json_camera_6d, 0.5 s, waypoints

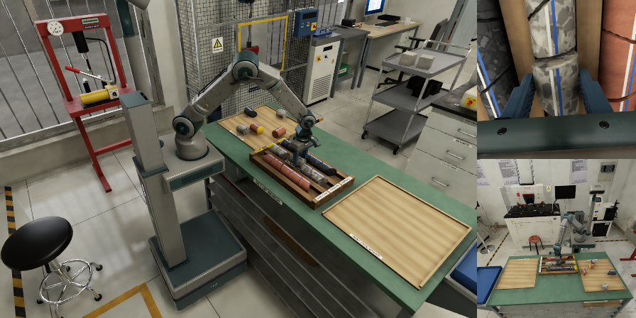R 293 6 1334, 1 80 60, -80 37 -47, 49. Base. Camera 886, -1 -80 -60
{"arm": {"position": [0.293, 0.006, 1.334], "rotation": [0.594, 0.480, -0.645, -0.804, 0.366, -0.468], "gripper": 0.049}, "base": [0.000, 0.000, 0.000]}

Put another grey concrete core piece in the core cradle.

{"arm": {"position": [0.294, 0.024, 1.345], "rotation": [0.594, 0.480, -0.646, -0.804, 0.367, -0.468], "gripper": 0.038}, "base": [0.000, 0.000, 0.000]}
